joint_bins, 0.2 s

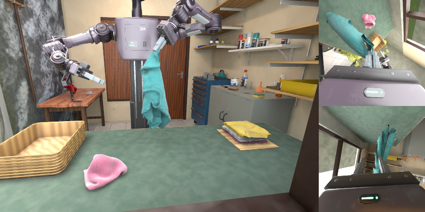R joints 30 70 -42 101 -42 31 27, 504 -187 362, 25 86 -43, -95 15 -26, 40. L joints 103 57 -88 114 -59 16 18, 501 80 505, 24 -58 -78, 59 -55 59, 3. Torso joints 936. Base. Camera 1298 -14 453, -95 13 -27, 13 99 0

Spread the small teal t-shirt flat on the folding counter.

132 124 126 123 120 135 128 93 131 125 126 128 124 127 111 10 128 128 128 128
